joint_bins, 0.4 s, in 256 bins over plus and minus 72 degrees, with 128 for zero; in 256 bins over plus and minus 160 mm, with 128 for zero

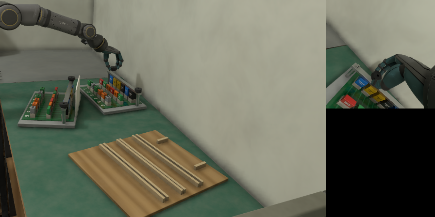R joints -13 55 -3 53 -6 24 13, 725 142 114, 19 4 -98, 98 9 19, 22, tips 13 19 104, 21 54 105, 5 54 105. Torso joints 502. Base. Camera 182 -1293 590, 45 80 -39, 89 -45 11

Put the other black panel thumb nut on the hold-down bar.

129 128 128 128 128 128 127 24 128 128 128 128 128 128 128 128 128 128 128 168 128
